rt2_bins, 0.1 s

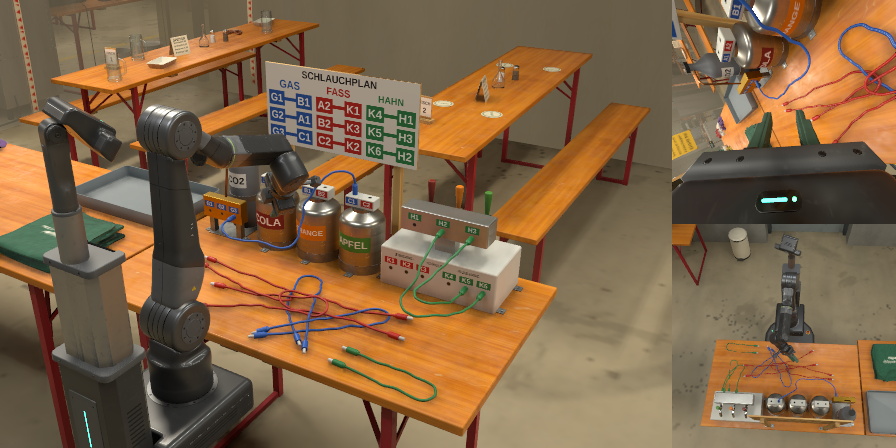R 515 58 273, 41 58 -70, -37 -60 -71, 34. Base. Camera -946 -1061 1099, 76 48 -43, 53 -85 -1

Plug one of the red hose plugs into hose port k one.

0 122 136 123 117 117 149 177 128 128 128
